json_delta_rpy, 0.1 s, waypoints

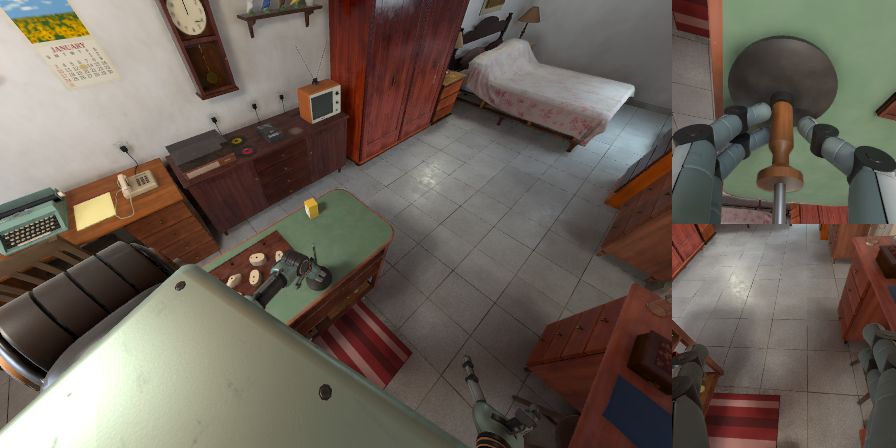R 328 -298 244, 85 -18 -50, -23 -97 -3, 126, tips 0 -75 146, 12 74 147, -12 74 147. L 432 298 58, 37 -3 -93, 11 99 1, 22, tips 0 20 146, 12 -19 146, -12 -18 146. Base. Head 30 52. Camera 115 13 907, 53 32 -78, 50 -87 -1

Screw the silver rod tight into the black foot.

{"right": {"position": {"x": 0.3, "y": -0.1, "z": 0.0}, "rotation": {"roll": 0.0, "pitch": 0.1, "yaw": 0.1}}, "left": {"position": {"x": -0.5, "y": -2.1, "z": -1.0}, "rotation": {"roll": 0.1, "pitch": -0.2, "yaw": 45.6}, "thumb": {"thumb_x": 0.0, "thumb_y": 0.2, "thumb_z": 0.0}, "index": {"index_x": 0.0, "index_y": -0.5, "index_z": 0.0}, "middle": {"middle_x": 0.0, "middle_y": -1.3, "middle_z": 0.0}}, "base": {"forward": 0.2, "left": 0.9, "turn_left": 0.0}, "head": {"pan": -0.8, "tilt": 0.0}}
